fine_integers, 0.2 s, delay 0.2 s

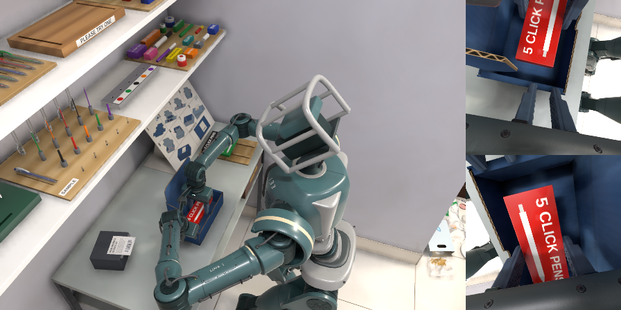R 420 -3 823, 0 0 -100, 100 -1 0, 55. L 400 117 830, 0 -44 -90, -100 1 0, 21. Base. Camera -53 819 1984, 27 -68 -68, -93 -36 -1
42015,-271,82302,-22353,-22026,-18,5478,40020,11690,83050,19643,-19775,4494,2075,0,0,0

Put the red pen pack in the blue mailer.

42423,-245,77235,-22327,-22039,-91,5103,39997,11743,81867,19717,-19843,4306,2038,9,-12,0
